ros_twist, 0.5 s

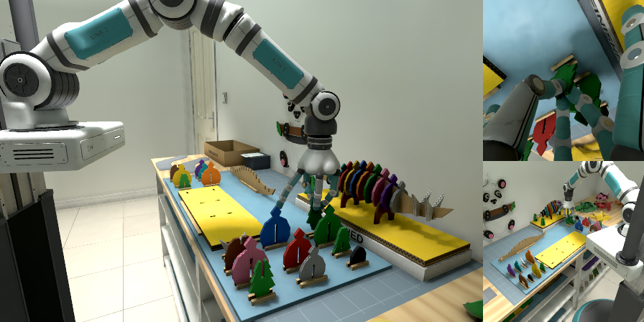R 709 -51 104, 0 0 -100, 29 -96 0, 1, tips 0 -9 145, 95 -31 143, 6 7 146, -6 7 146, -95 -31 143. Base. Camera 435 -670 371, 12 97 -22, 99 -13 -1

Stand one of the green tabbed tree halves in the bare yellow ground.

twist: {linear: {x: -0.119, y: 0.110, z: 0.070}, angular: {x: -0.09, y: -0.02, z: 0.36}}
gripper: {position: 0.009}
thumb: {thumb_x: 0.000, thumb_y: 0.000, thumb_z: 0.000}
index: {index_x: -0.010, index_y: 0.002, index_z: 0.003}
middle: {middle_x: 0.000, middle_y: 0.000, middle_z: 0.000}
ring: {ring_x: 0.000, ring_y: 0.000, ring_z: 0.000}
little: {little_x: 0.010, little_y: 0.002, little_z: 0.003}
cmd_vel: {linear: {x: 0.000, y: 0.000}, angular: {z: 0.000}}
